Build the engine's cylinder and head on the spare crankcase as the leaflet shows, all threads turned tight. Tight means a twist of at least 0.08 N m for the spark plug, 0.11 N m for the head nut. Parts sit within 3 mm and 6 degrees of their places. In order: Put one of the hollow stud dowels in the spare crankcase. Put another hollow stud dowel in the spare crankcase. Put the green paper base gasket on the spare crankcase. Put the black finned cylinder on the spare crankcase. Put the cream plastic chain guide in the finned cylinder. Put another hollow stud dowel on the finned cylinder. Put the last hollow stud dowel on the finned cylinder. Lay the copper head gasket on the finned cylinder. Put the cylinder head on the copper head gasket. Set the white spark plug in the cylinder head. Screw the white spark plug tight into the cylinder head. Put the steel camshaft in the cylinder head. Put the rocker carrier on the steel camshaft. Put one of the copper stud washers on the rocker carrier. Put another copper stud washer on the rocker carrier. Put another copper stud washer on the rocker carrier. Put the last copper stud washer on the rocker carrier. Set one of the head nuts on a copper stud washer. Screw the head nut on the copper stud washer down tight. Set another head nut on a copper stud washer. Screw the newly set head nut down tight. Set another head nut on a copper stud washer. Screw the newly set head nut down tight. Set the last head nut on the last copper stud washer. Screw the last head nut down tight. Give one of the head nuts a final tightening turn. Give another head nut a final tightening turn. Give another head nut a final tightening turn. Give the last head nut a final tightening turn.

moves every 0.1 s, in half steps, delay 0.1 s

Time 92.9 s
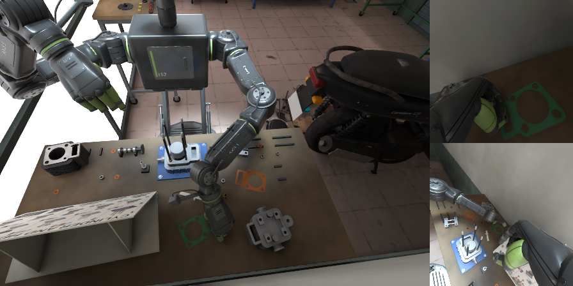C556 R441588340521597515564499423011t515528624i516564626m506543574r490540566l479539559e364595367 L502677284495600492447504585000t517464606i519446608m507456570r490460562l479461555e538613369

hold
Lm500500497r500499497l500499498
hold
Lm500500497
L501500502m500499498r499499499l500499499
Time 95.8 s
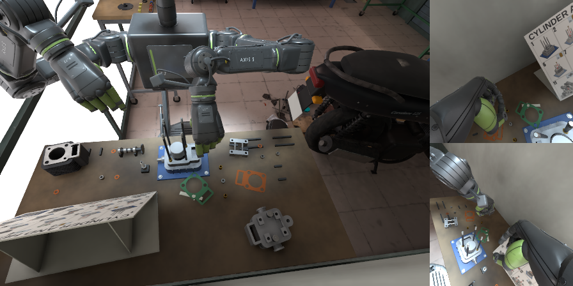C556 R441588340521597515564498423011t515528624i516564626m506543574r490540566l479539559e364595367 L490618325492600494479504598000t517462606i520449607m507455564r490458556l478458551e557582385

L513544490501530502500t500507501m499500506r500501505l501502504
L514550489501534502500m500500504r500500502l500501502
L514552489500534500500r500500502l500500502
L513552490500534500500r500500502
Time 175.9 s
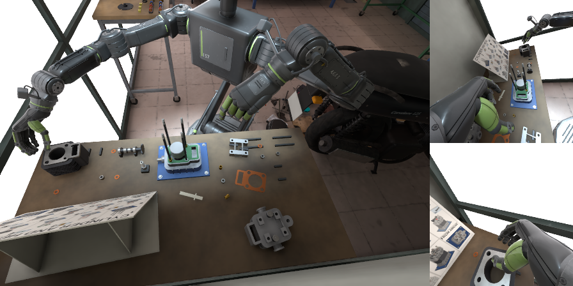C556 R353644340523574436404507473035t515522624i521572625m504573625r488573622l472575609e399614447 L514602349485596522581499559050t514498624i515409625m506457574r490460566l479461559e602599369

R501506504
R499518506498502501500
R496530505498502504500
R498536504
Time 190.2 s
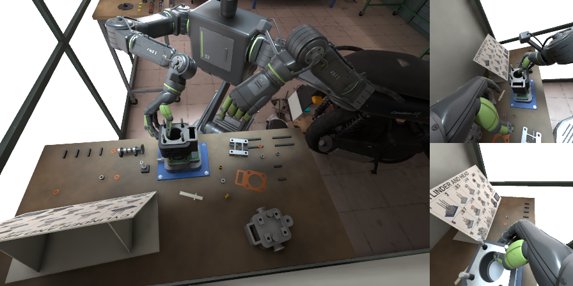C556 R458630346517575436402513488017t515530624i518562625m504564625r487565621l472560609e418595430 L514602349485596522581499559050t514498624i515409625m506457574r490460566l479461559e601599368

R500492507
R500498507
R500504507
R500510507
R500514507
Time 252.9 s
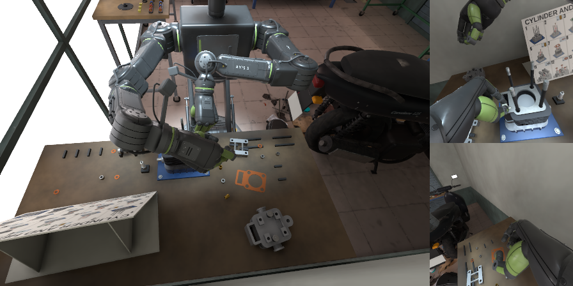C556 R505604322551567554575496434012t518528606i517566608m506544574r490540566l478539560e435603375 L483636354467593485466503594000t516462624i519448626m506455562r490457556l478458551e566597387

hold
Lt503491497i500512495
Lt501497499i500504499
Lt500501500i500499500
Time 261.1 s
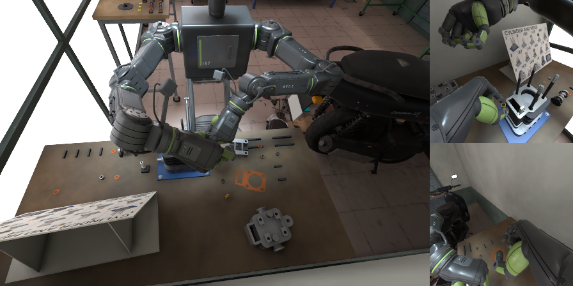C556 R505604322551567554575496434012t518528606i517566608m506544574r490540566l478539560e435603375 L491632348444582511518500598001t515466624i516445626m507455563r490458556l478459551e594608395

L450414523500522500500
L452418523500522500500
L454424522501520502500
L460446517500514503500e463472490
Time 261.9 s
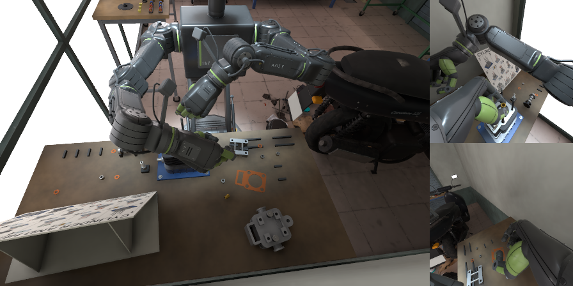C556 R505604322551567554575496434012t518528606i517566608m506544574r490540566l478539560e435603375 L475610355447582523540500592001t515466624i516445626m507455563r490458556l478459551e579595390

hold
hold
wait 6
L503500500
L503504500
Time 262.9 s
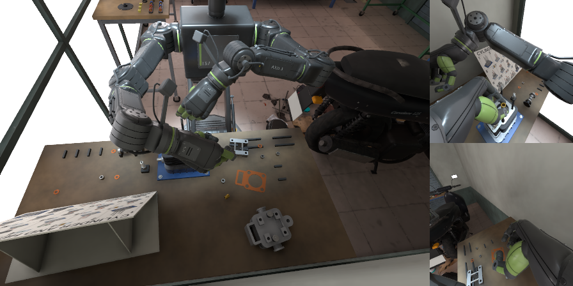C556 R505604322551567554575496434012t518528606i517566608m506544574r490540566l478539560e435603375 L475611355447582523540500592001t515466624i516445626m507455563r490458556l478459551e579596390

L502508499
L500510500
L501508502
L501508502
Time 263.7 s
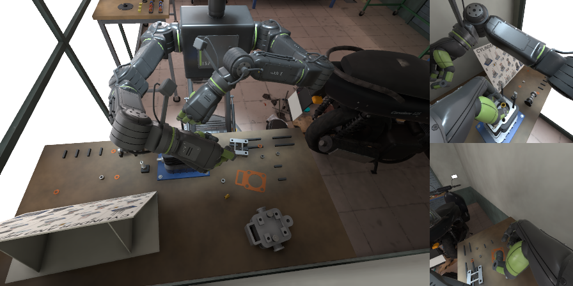C556 R505604322551567554575496434012t518528606i517566608m506544574r490540566l478539560e435603375 L475616354447582523540500592001t515466624i516444626m507455563r490458556l478459551e580599390

L502506503
hold
hold
L502508503
L501520502
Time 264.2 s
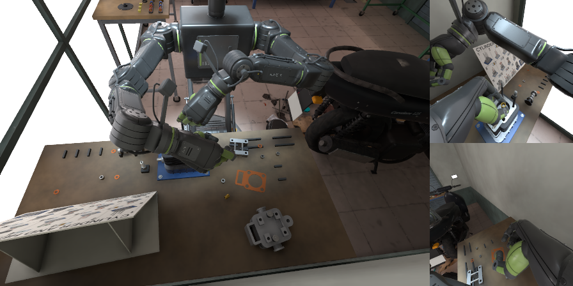C556 R505604322551567554575496434012t518528606i517566608m506544574r490540566l478539560e435603375 L475617354447582523540500592001t515465624i516444626m507455563r490458556l478459551e580600390

L501540502
L502554503
L504562502e511532502
L503562500e508532501
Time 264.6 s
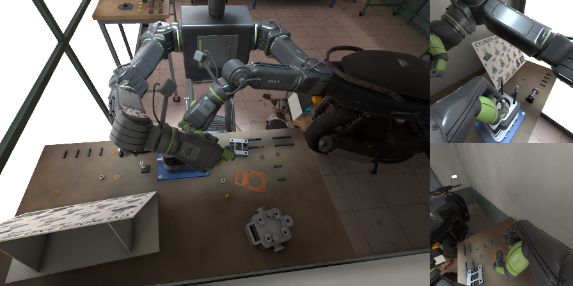C556 R505604322551567554575496434012t518528606i517566608m506544574r490540566l478539560e435603375 L475625354447582523540500592001t515465624i516444626m507455563r490458556l478459551e581604390

L501552502e506530501
L501538502e504522502
L501524502
L501512502
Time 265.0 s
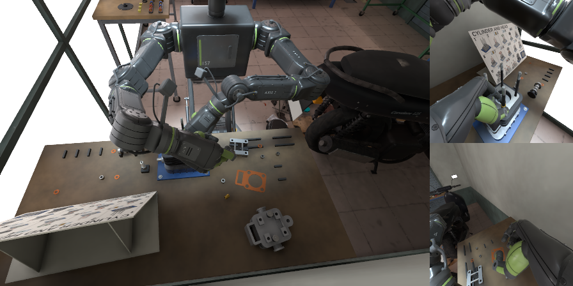C556 R505604322551567554575496434012t518528606i517566608m506544574r490540566l478539560e435603375 L475637354447582523540500592001t516465624i516444626m507455563r490458556l478459551e582610390

hold
hold
hold
Lt500494499i501507498
Lt500499500i500501500
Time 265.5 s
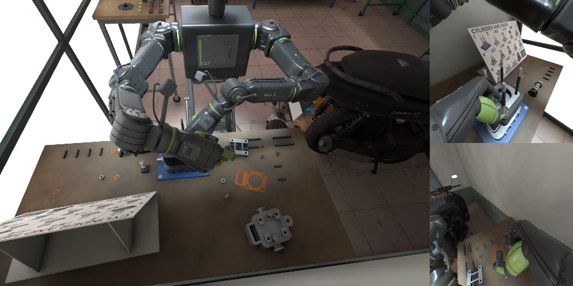C556 R505604322551567554575496434012t518528606i517566608m506544574r490540566l478539560e435603375 L475639354447582523540500592001t516466624i516444626m507455563r490458556l478459551e582611390

Lt500502500i500498500
L502498503t500504500i499496500
Lt500505500i499492499m500500502r500501502l500501502
Lt500505500m500503504r500503503l501503503
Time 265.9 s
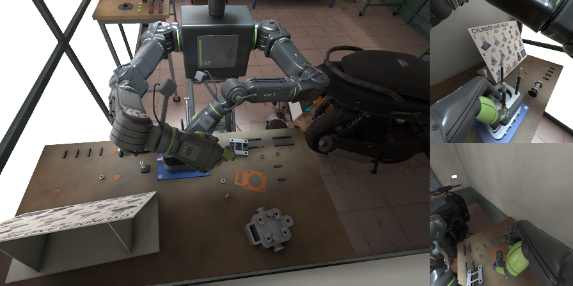C556 R505604322551567554575496434012t518528606i517566608m506544574r490540566l478539560e435603375 L475639354447582523540500592005t516468625i516442626m507455563r490458556l478459551e583611390

Lt500499500i500496499m500500505r500501506l500502505
Lm500502505r500501504
Li500501500m499500507r500500503l500500502
Lr500500502l501500502
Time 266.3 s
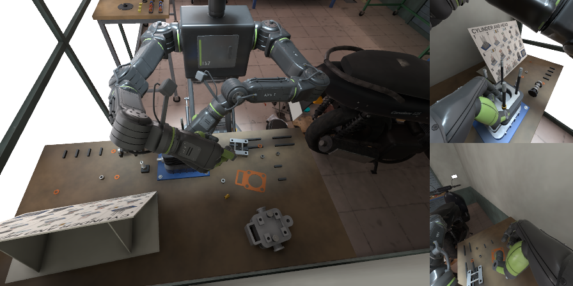C556 R505604322551567554575496434012t518528606i517566608m506544574r490540566l478539560e435603375 L475639354447582523540500592009t516470625i515436625m507456568r490460561l478461556e583611390

L501496502m500499504r500500502
L501490502r500500502
L502486503r500500502l500500502
L501486504r500500502
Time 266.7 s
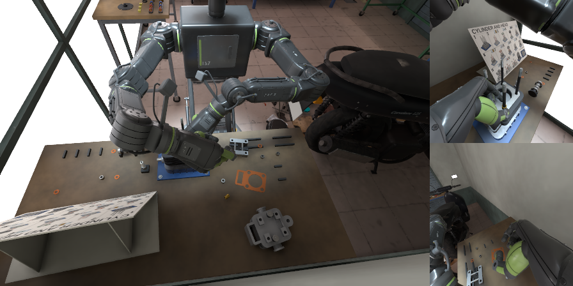C556 R505604322551567554575496434012t518528606i517566608m506544574r490540566l478539560e435603375 L475638354447582523540500592008t516469625i515437626m506457574r490460564l479461558e583611390

L502490503
L501494502
hold
hold
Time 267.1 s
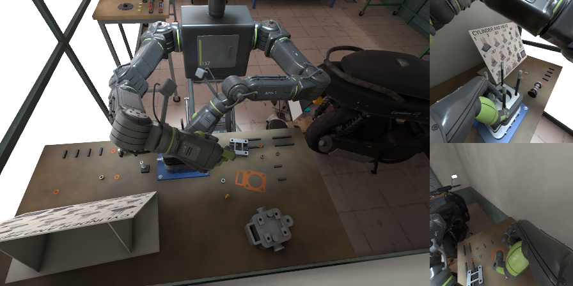C556 R505604322551567554575496434012t518528606i517566608m506544574r490540566l478539560e435603375 L476636354447582523540500592008t516469625i515437626m507456574r490460566l479461559e583610390

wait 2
L500490503t500503500i500498500
L500478503
L501460504
L501444504
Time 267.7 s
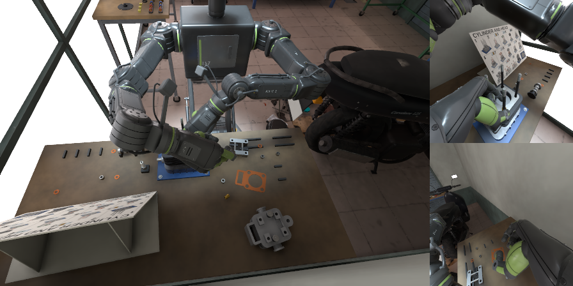C556 R505604322551567554575496434012t518528606i517566608m506544574r490540566l478539560e435603375 L475633354447582523540500592011t515471625i515436625m507456574r490460566l479461559e582609390

L502432503
L500424503
L500430503e491460502
L501440504
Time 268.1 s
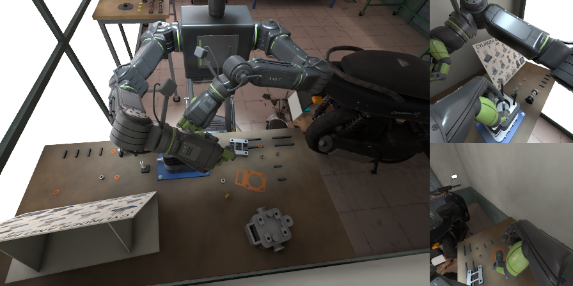C556 R505604322551567554575496434012t518528606i517566608m506544574r490540566l478539560e435603375 L475619354447582523540500592011t515472625i515435626m507456574r490460566l479461559e581602390

L502454503
L501466502
L501482502
hold
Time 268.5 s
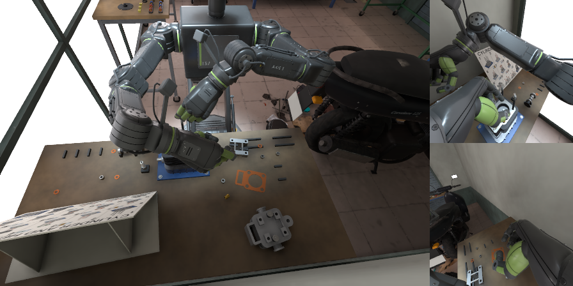C556 R505604322551567554575496434012t518528606i517566608m506544574r490540566l478539560e435603375 L476610354447582523540500592011t515472625i515435626m507456574r490460566l479461559e579596390

hold
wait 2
R482496513498504504500 Lt500501500i500498500
R462492526494508509500
R437490542490512513500
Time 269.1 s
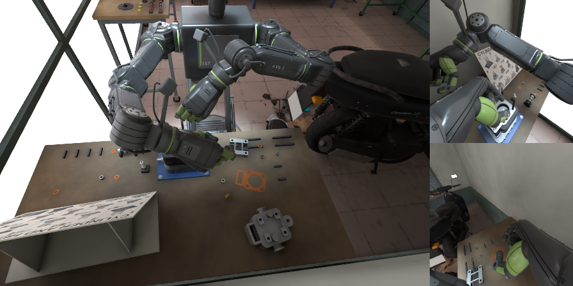C556 R504604322551568553575496434012t518528606i517566608m506544574r490540566l478539560e433604375 L476610354447582523540500592012t515472625i515435626m507456574r490460566l479461559e579596390

R422488553488514517500
R411488559487516520500
R410486560486516521500e401490551
R408486561486516521500e407484557
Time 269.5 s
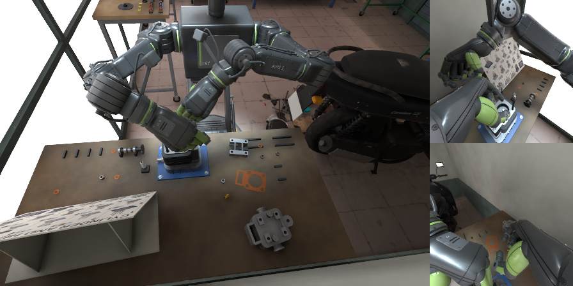C556 R488602332547578542568499426012t518528606i517566608m506544574r490540566l478539560e411605382 L475610355447582523540500592013t515473625i515433626m507456574r490460566l479461559e579596390

R411486564487514522500e419484558 Li499499500
R412486563487516522500 L503496500
R411486561486516521500
R413486557487516520500
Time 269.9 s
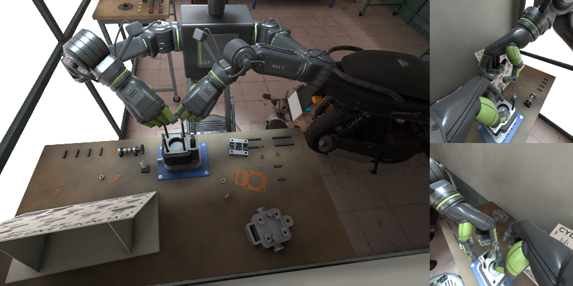C556 R468601345538588528558501418011t518528606i517566608m506544574r490540566l478539560e392602396 L475610354447582523540500592013t515473625i515434625m507456574r490460566l479461559e580595390

R421488554489514518500
R435488546490512517500
R449490536492510513500
R466494525494506509500
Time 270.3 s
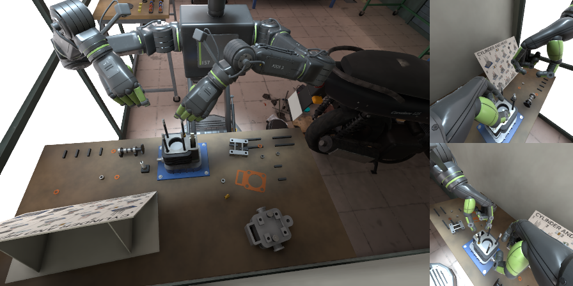C556 R450599356528595515548500412011t518528606i517566608m506544574r490540566l478539560e381601409 L475610355447582523540500592013t515473625i515434625m507456574r490460566l479461559e580596390

R478496517498504507500 L504498502
R490496510498502504500 L512496499494504499500
L522494496489510496500
L537494492484516495500
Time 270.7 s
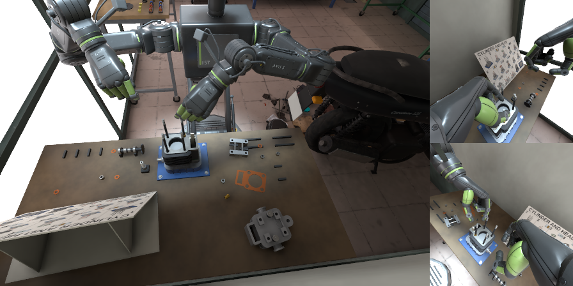C556 R444598360524596512544500410011t518528606i517566608m506544574r490540566l478539560e378601414 L476610354448582523541501591013t515473625i515434625m507456574r490460566l479461559e580596390

L548492491478520494500
L554492489474522492500
L556490488473522490500
L556492488473524490500
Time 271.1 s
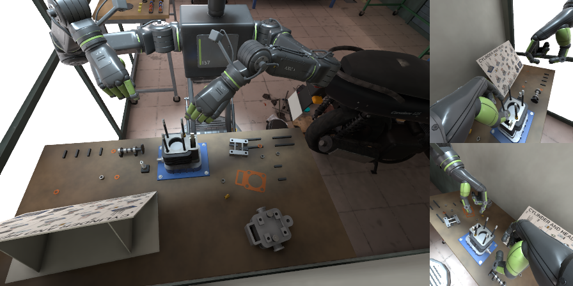C556 R444598360524596511544500410011t518528606i517566608m506544574r490540566l478539560e378601414 L486609351454588516554513583013t515473625i515434625m507456574r490460566l479461559e586598392

L556492488473524490500
L556492488476524491500
L557492490476524491500
L557492490473524490500
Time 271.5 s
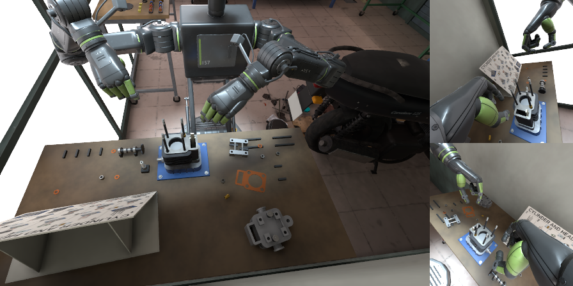C556 R444598360524596511544500410011t518528606i517566608m506544574r490540566l478539560e378601414 L498608348463593505569524569013t515473625i515434625m507456574r490460566l479461559e593601395

L557492490471524492500
L556492488473524490500
L556492488473524490500
L557494490473524490500e520506513
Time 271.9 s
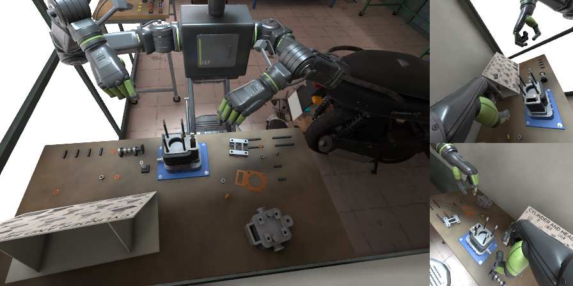C556 R444598360524596511544500410011t518528606i517566608m506544574r490540566l478539560e378601414 L510607344468595492581531550013t515473625i515434625m507456574r490460566l479461559e599604398

L559494489473524490500e522504516
L557492490473524490500e516508511
Re498494504 L557492490473524490500e513512510
L559494489474524492500e510512507
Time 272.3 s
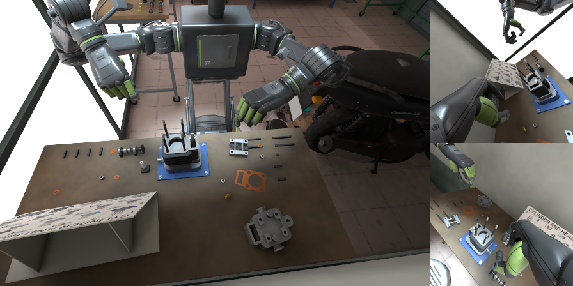C556 R444598360524596511544500410011t518528606i517566608m506544574r490540566l478539560e378602414 L522606340472593478590534527013t515473625i515434625m507456574r490460566l479461559e603606401

L559494489476524491500e513506510
L557494490474524489500
L557492490473524490500
R500500503 L559498489473524490500
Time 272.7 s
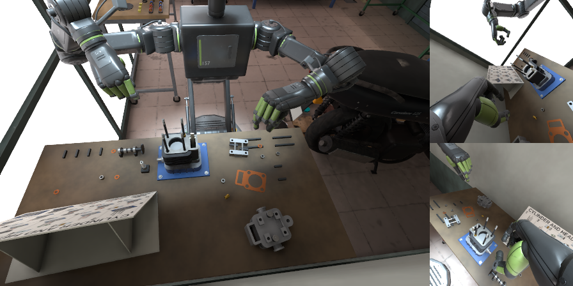C556 R444598360524596511544499410011t518528606i517566608m506544574r490540566l478539560e378601414 L535604337473590465595531504013t515473625i515434625m507456574r490460566l479461559e606607403

L559494489473524490500
L558494487473524490500
L558494487473524490500
L557496490473524490500
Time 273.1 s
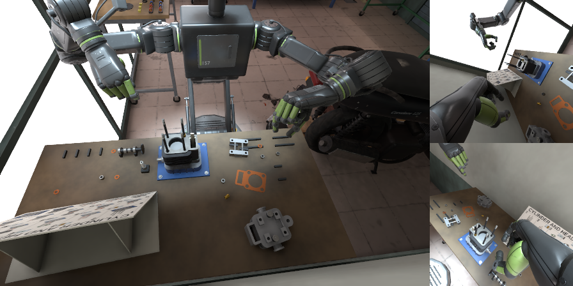C556 R444598360524596511544500410011t518528606i517566608m506544574r490540566l478539560e378601414 L547603333471583452595523481013t515473625i515434625m507456574r490460566l479461559e607609404

L557494490473524490500
L556494488474524489500
L552494489476522491500
L542496493480518493500
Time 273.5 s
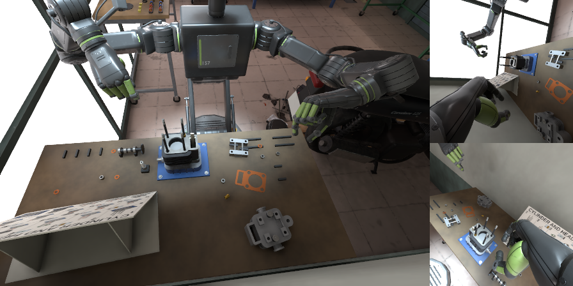C556 R444598360524596511544500410011t518528606i517566608m506544574r490540566l478539560e378601414 L559602329466574442591511461013t515473625i515434625m507456574r490460566l479461559e607608404

L534496495484514495500
L525496496489510496500
L516498498493506498500
L507498500496502498500
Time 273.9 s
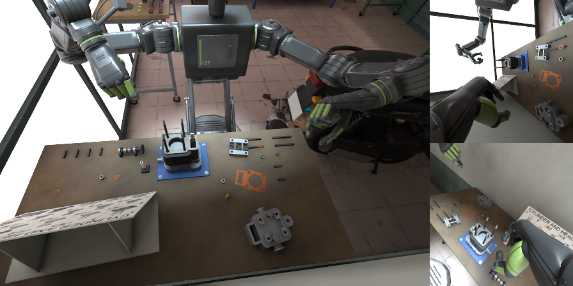C556 R444598360524596511544500410011t518528606i517566608m506544574r490540566l478539560e378601414 L567602327462568437586502450013t515473625i515434625m507456574r490460566l479461559e607606404

hold
hold
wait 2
R502498503
hold
